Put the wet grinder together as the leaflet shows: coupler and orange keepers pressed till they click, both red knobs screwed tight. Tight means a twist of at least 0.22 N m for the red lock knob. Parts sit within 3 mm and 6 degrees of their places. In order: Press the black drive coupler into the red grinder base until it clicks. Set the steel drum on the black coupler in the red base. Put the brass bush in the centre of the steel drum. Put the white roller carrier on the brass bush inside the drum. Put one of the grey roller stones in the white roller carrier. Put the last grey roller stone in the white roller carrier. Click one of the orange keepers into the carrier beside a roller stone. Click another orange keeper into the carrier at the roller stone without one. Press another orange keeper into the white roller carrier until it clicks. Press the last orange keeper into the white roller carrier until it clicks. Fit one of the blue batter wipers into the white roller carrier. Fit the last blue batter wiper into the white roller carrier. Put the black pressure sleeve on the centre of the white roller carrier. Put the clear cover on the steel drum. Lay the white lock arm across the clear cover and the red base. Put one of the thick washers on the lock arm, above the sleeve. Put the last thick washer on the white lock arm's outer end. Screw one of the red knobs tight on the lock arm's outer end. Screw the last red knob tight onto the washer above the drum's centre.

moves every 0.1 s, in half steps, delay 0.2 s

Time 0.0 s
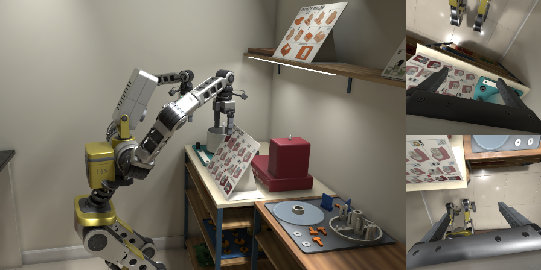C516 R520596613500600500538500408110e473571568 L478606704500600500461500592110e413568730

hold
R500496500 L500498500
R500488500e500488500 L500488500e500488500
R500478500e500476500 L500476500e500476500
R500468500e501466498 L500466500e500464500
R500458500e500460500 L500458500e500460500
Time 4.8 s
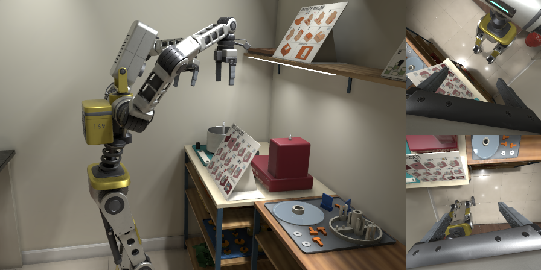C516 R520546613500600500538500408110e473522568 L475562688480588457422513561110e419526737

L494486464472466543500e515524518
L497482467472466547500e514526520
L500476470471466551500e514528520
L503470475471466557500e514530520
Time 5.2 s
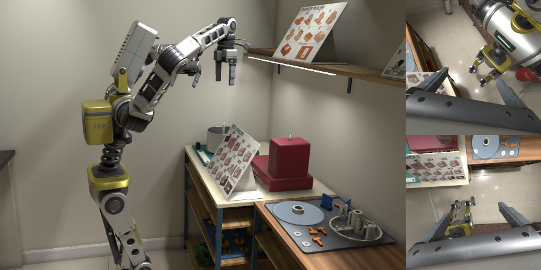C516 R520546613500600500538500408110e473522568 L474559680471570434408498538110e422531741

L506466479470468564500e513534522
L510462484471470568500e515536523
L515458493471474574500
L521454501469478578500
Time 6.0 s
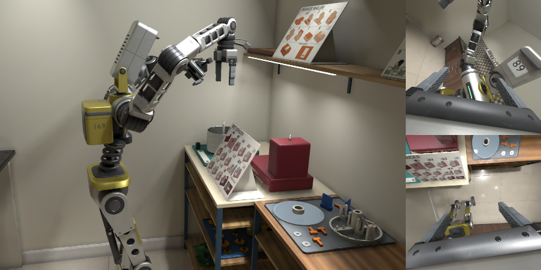C516 R520546613500600500538500408110e473522568 L479543676469498405442421521110e428545749

L547456547460508592500
L549460554458518591500
L549462558453530587500
L545462559446542583500e518556509
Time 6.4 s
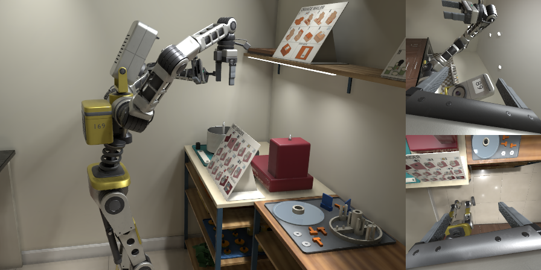C516 R520546613500600500538500408110e473522568 L489533684482455412502411545110e430555753

L533454548441560574500e525558501
L504438523439574550500e539554487
L466424494445574516500e551538470
L435420479453566489500e552530462
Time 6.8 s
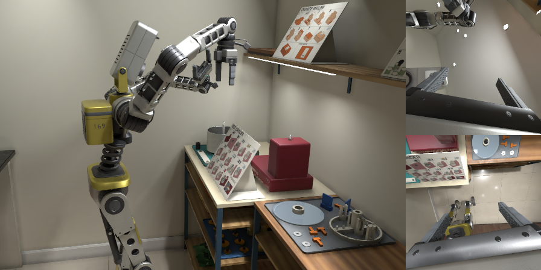C516 R520546613500600500538500408110e473522568 L497524696492418443565452559110e435566753

L415422482454558475500e555530454
R500500500 L409432499451552470500e552530451
L410442518450548469500e549526448
L415456539448546468500e546524444
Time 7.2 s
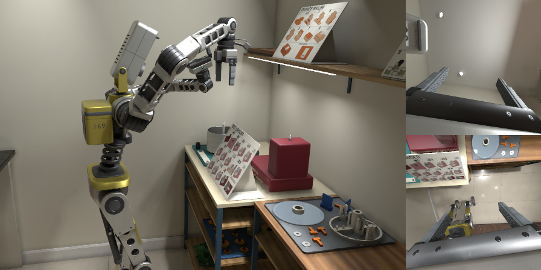C516 R520546613500600500538500408110e473522568 L482507693467407485586463537110e447572744

L424470557445544469500e542526443
L435488574443542471500e542532438
L444504588438538471500e535532438
L454518596437532475500e531526439
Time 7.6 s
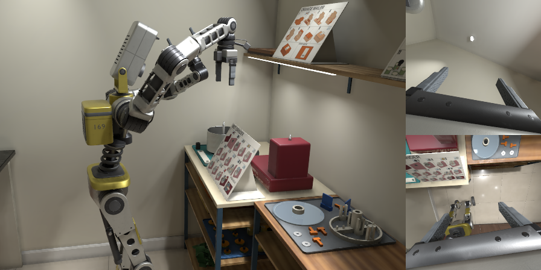C516 R520546613500600500538500408110e473522568 L465499702450421534586456523110e456578732

L457530599435524481500e524524445
L457536599431514490500e520518450
Re500500500 L452538596430504498500e516512455
L446538591431496509500e513504458
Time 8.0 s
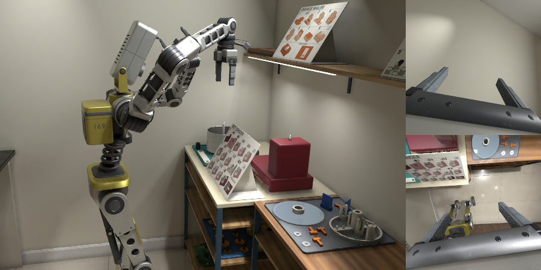C516 R520546613500600500538500408110e473522568 L455503723451456575584453527110e461583721

L436540587429492521500e509496469
L431546584427490531500e507496475
L429548578427492537500e506490477
L429552572425496541500e506490479
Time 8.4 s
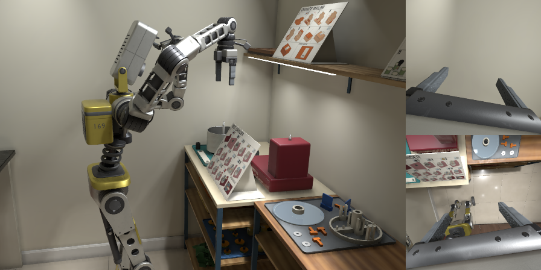C516 R520547613500600500538500408110e473522568 L443512742450495587586481548110e463584713

L432558565425500541500e505486481
L438564558427504542500e504488484
L443570552427510542500e503486486
L447570547428514540500e502484490
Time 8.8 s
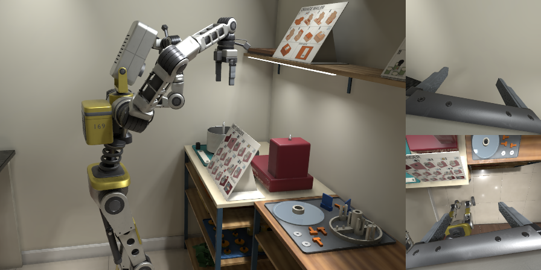C516 R520546613500600500538500408110e473522568 L429524758446526580583532545110e464581709

L451568540430518534500e501482498
L455566535431522530500e499478502
L459564530435526525500e497474508
L463562525437528522500e496474511
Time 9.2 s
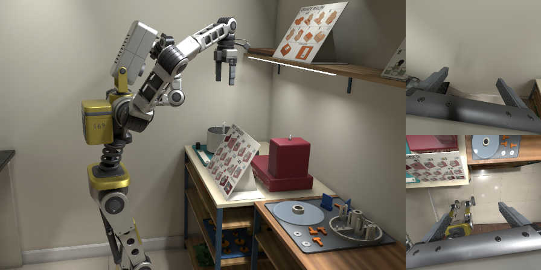C516 R520546613500600500538500408110e473521567 L419539768444550566572569508110e464578708

L467558522441530517500e495472515
L469554521445534512500e493472519
L473550516449536507500e492472521
L476550513452536504500e492476523
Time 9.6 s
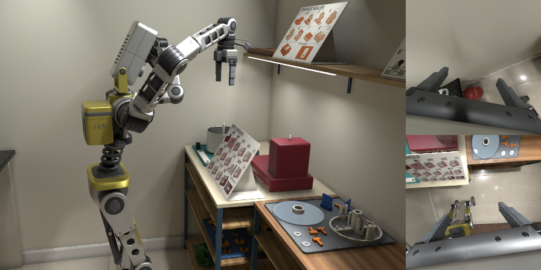C516 R520546613500600500538500408110e473522568 L411553773448569550558572461110e463572711

L479548511455536501500e492478523
L481544510460538500500e491476520
L485542507463538497500e489474517
L488540504464536493500e489476519
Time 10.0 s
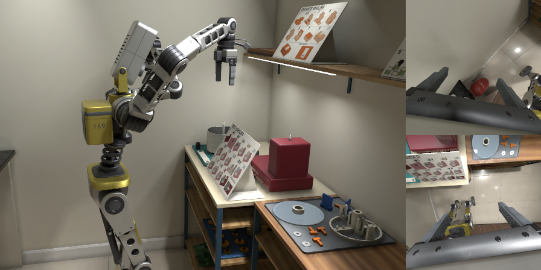C516 R520546613500600500538500408110e473522567 L406563776458583536540553425110e461567716

L492536504467536492500e487472519
L494534504471536492500e488476517
L496534501476536491500e488480515
L497532501478534490500e488480515
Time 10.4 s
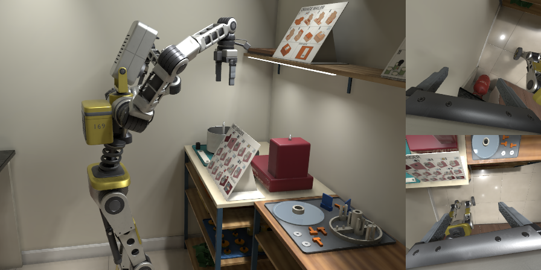C516 R520546613500600500538500408110e473522568 L404572777470593523519529406110e459561720

L498528499479532488500e488480515
L500526500481530489500e488482515
L501524498484528490500e490484511
L503520499487526489500e490486511
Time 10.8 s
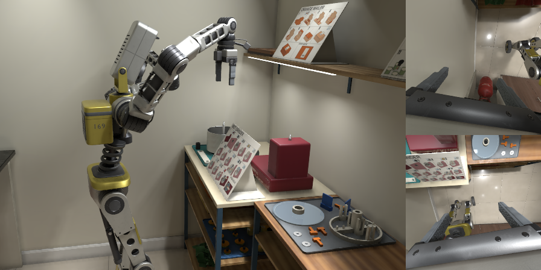C516 R520546613500600500538500408110e473522568 L403578777482597513496513401110e456557723

L503518499489524490500
L503516499489522490500
L503514497491520490500
L503512497492518493500
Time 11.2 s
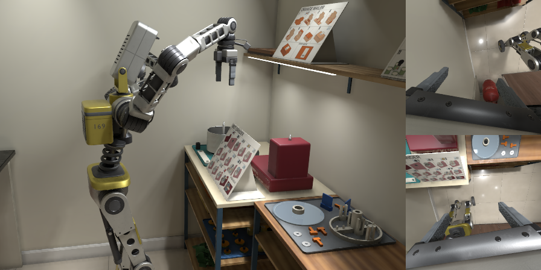C516 R520546613500600500538500408110e473522568 L404583777491599506478504403110e454554725

L503510497494514494500
L503508499496512494500
L501508498498508495500
L500506500497506497500e498502506
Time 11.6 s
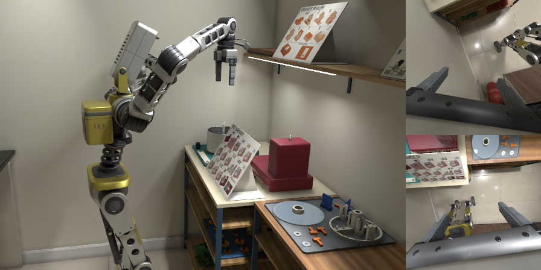C516 R520546613500600500538500408110e473522568 L404585776498600501466500406110e453552726

L500502500499504497500
hold
L500500500
hold
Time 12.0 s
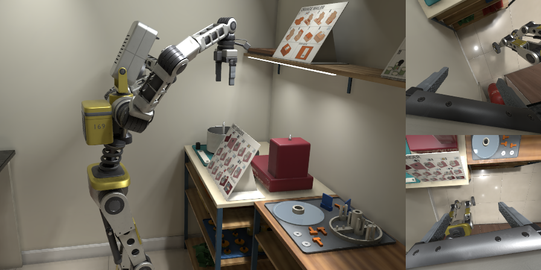C516 R520546613500600500538500408110e473522568 L404586776500600500462500408110e452552727

hold
E504500
E521502
E550504
E584507
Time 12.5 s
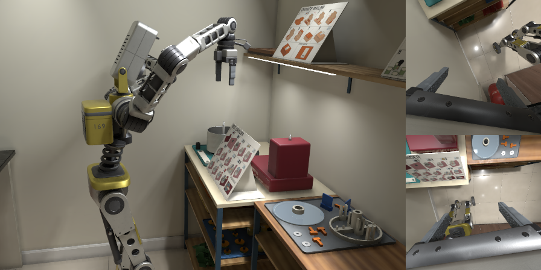C516 R520546613500600500538500408110e473522568 L404586776500600500462500408110e452552727

E614509
E634510
E642511
E637510
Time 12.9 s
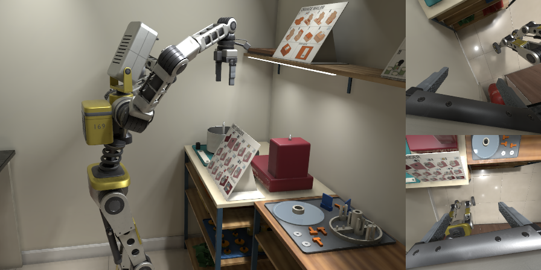C516 R520546613500600500538500408110e473522568 L404586776500600500462500408110e452552727

E618509
E588507
E552504
hold
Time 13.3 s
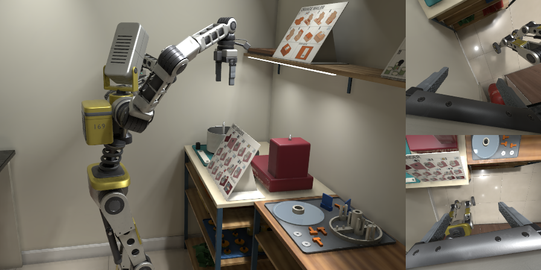C516 R520546613500600500538500408110e473522568 L404586776500600500462500408110e452552727

hold
hold
hold
hold
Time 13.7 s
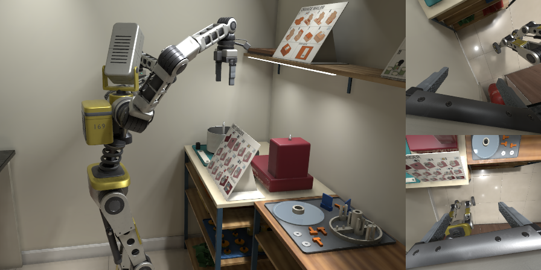C516 R520546613500600500538500408110e473522568 L404586776500600500462500408110e452552727

hold
L500502500500488500500e499494496
L500504500500474500500e498484490
L500504500500460500500e498478486
L500504500500450500500e495474485
L502506500500440500500e496484488
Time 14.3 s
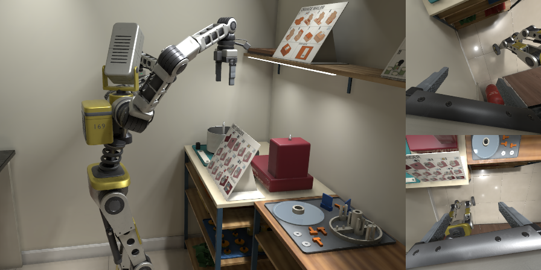C516 R520546613500600500538500408110e473522568 L404586776500600500474500403110e452549725

L500508500500434500500e499492492
L500508500500430500500e500498498
L500508500500430500500e505510503
L500510500500430500500e504508501
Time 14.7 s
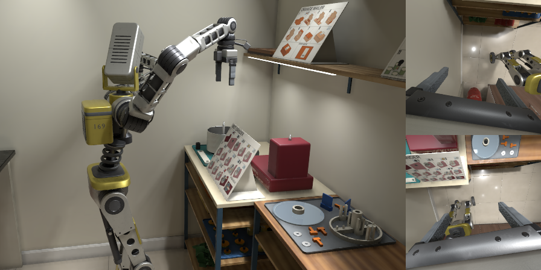C516 R520546613500600500538500408110e473522568 L404588776500600500519500402110e451547723

L500508500500430500500e502502500
L500508500500430500500e503510504
L500508500500430500500e502508502
L500508500500430500500e502502500
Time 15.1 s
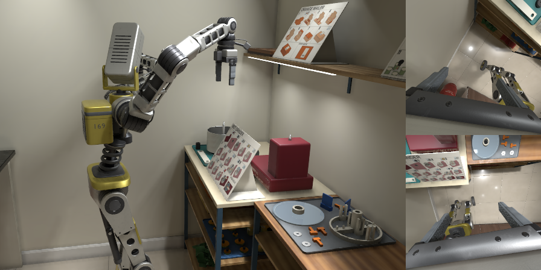C516 R520546613500600500538500408110e473522568 L404590776500600500565500424110e452549724

L500508500500430500500e503508504
L500508500500430500500e502508502
L500508500500430500500e502502498
L500508498500430500500e502506502
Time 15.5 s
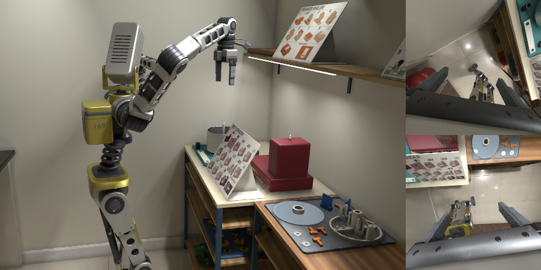C516 R520546613500600500538500408110e473522568 L404592776500600500594500466110e452550724

L500508498500430500500e505518507
L500508500500430500500e502506502
L500508502500430500500e500500500
L500508500500430500500
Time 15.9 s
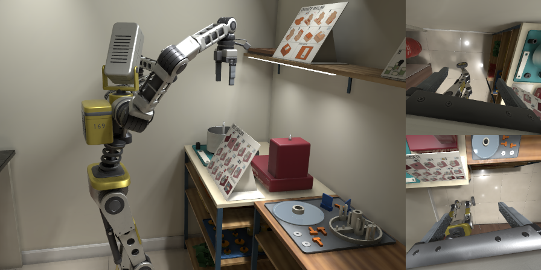C516 R520546613500600500538500408110e473522568 L404593776500600500598500518110e453552725

L500508500500432500500e503512504
L500508500500440500500e500498498
L500506500500450500500e500500500
L500504500500462500500
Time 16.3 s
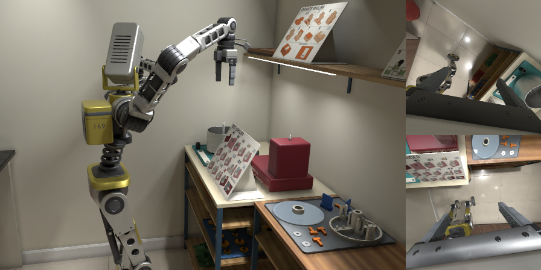C516 R520546613500600500538500408110e473522568 L404595776500600500578500563110e453553725

L500504500500472500500
L500502500500482500500
L500500500500490500500
L500500500500496500500
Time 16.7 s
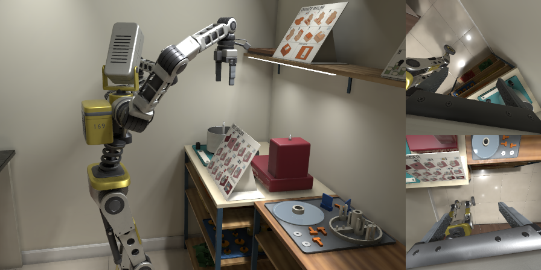C516 R520546613500600500538500408110e473522568 L404596776500600500558500581110e454555726

hold
hold
B500500499
B500500495
B501500490
